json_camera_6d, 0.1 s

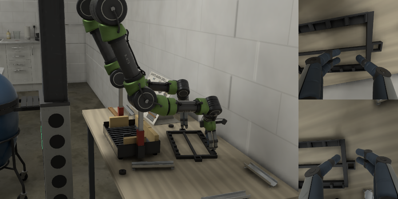R 302 222 1661, 12 95 30, 13 29 -95, 37, tips 0 -28 145, 12 27 146, -12 27 146. L 202 143 1938, 6 98 20, 14 -21 97, 37, tips 0 28 146, 12 -27 147, -12 -27 147. Base. Camera 728, 2 -96 -26
{"right": {"position": [0.302, 0.222, 1.661], "rotation": [0.985, -0.151, 0.084, 0.125, 0.289, -0.949], "gripper": 0.037, "thumb": [0.000, -0.028, 0.145], "index": [0.012, 0.027, 0.146], "middle": [-0.012, 0.027, 0.146]}, "left": {"position": [0.202, 0.143, 1.938], "rotation": [-0.989, 0.029, 0.148, 0.138, -0.208, 0.968], "gripper": 0.037, "thumb": [0.000, 0.028, 0.146], "index": [0.012, -0.027, 0.147], "middle": [-0.012, -0.027, 0.147]}, "base": [0.000, 0.000, 0.000]}

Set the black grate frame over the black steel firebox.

{"right": {"position": [0.297, 0.238, 1.684], "rotation": [0.996, -0.017, 0.093, 0.094, 0.311, -0.946], "gripper": 0.037, "thumb": [0.000, -0.028, 0.145], "index": [0.012, 0.027, 0.146], "middle": [-0.012, 0.027, 0.146]}, "left": {"position": [0.166, 0.147, 1.989], "rotation": [-1.000, 0.008, -0.026, -0.027, -0.288, 0.957], "gripper": 0.038, "thumb": [0.000, 0.029, 0.146], "index": [0.012, -0.027, 0.147], "middle": [-0.012, -0.027, 0.147]}, "base": [0.000, 0.000, 0.000]}
